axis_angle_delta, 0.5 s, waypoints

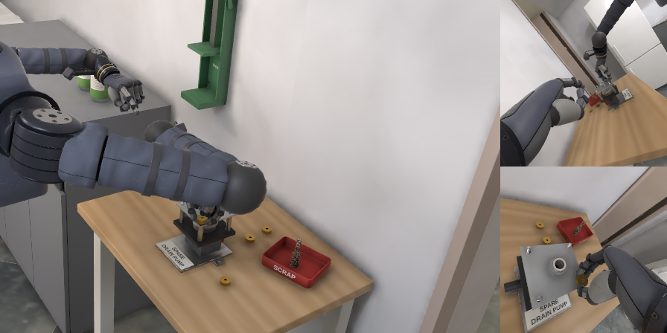R 456 -172 131, 0 2 -100, 65 -76 -1, 16, tips 9 31 123, 24 60 124, 6 63 126, -10 43 56, -22 42 51. L 501 222 200, 3 -64 -77, -3 77 -64, 0, tips 32 -78 95, 29 -109 121, 6 -40 64, -10 -38 59, -22 -37 55. Camera -303 -1082 958, 61 62 -50, 76 -64 12

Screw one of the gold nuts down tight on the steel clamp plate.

right position: -0.1 -0.1 0.1; rotation: -0.05 0.04 -1.00 12.9; gripper: 0.1; thumb: 1.2 1.8 -0.5; index: -0.1 -0.4 -0.2; middle: 0.0 -1.3 -0.5; ring: 0.0 0.0 0.0; little: 0.0 0.0 0.0
left position: 0.0 0.0 0.0; thumb: 0.0 -0.1 -0.1; index: 0.0 -0.1 0.1; middle: 0.0 0.0 0.0; ring: 0.0 0.0 0.0; little: 0.0 0.0 0.0
